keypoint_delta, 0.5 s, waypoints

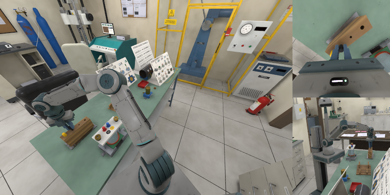R -474 544 332, 0 100 1, 92 -1 40, 14. Base. Camera 1529, 0 66 75, 100 0 0

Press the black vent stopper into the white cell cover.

R539448478512500504487500493 B500500500
